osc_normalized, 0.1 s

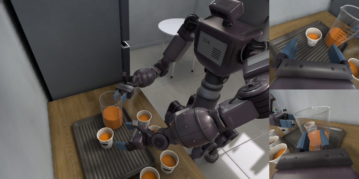R 718 -12 135, 77 63 3, 63 -77 1, 34. L 773 215 136, 66 -67 -35, -71 -70 0, 94. Camera 916 635 777, -32 -69 -65, -91 41 0

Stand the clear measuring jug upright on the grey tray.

[-0.018, -0.016, 0.000, 0.000, 0.000, 0.000, 0.28, 0.000, 0.000, 0.000, 0.000, 0.000, 0.000, -1.00]
